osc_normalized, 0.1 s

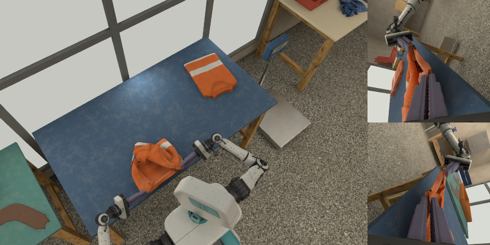R 370 -134 112, 1 95 -31, 50 26 82, 7. L 368 135 108, 6 -95 -31, -52 24 -82, 3. Base. Camera -90 248 1684, 38 -31 -87, -59 -80 3

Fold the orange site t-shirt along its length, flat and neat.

[0.000, 0.000, 0.000, 0.000, 0.000, 0.000, 0.89, 0.000, 0.000, 0.000, 0.000, 0.000, 0.000, 0.98, 0.000, 0.000, 0.000]
